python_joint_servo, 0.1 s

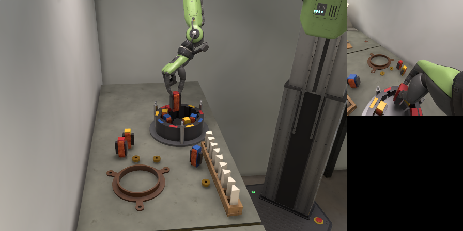R joints -55 112 115 -34 146, 440 -401 187, 13 21 -97, 85 -53 0, 6, tips 15 32 124, 15 62 125, 7 44 63, -10 42 56. Torso joints 871. Base. Camera 1353 209 725, -72 -48 -50, -57 82 2
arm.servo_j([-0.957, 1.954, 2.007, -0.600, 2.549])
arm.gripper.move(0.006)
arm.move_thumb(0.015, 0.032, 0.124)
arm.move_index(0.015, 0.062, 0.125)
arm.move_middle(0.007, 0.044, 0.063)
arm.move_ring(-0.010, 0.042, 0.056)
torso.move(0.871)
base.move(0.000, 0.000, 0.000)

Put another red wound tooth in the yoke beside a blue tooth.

arm.servo_j([-0.969, 1.886, 2.176, -0.830, 2.544])
arm.gripper.move(0.000)
arm.move_thumb(0.020, 0.070, 0.104)
arm.move_index(0.023, 0.024, 0.104)
base.move(0.000, 0.000, -0.001)
